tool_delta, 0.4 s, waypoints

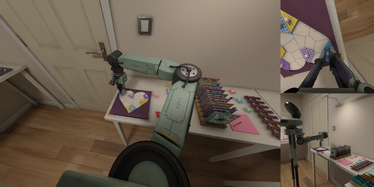R -132 493 476, 0 100 0, -88 1 47, 9. Base. Head 10 48. Camera 538, 0 74 67, 100 0 0

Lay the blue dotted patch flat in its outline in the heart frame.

R500500504499499499497 B500500500 E497500
